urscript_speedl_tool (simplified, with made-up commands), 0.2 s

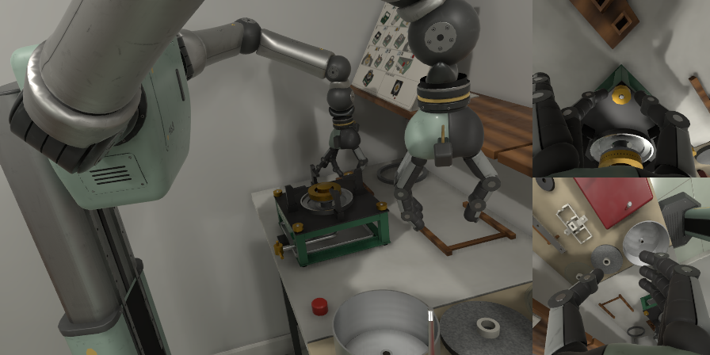R 193 305 517, 0 100 0, -96 -1 28, 51, tips 0 -35 145, 23 33 146, 0 34 147, -23 33 147. L 163 525 1195, 0 100 0, 79 0 -61, 37, tips 0 28 145, 23 -96 135, 0 -27 147, -23 -98 133. Base. Camera 1448, -7 38 92, 99 17 0

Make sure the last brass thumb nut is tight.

right: speedl(in_tool([0.000, 0.000, 0.000, 0.00, 0.00, 0.00]), a=5)
right: rq_move(151)
right: set_thumb([0.000, 0.000, 0.000])
right: set_index([0.000, 0.000, 0.000])
right: set_middle([0.000, 0.000, 0.000])
right: set_ring([0.000, 0.000, 0.000])
left: speedl(in_tool([0.000, 0.000, 0.000, 0.00, 0.00, 0.00]), a=5)
left: rq_move(189)
left: set_thumb([0.000, -0.017, -0.001])
left: set_index([0.000, -0.016, -0.014])
left: set_middle([0.000, 0.020, 0.001])
left: set_ring([0.000, -0.009, -0.008])
set_base([0.000, 0.000, 0.00])
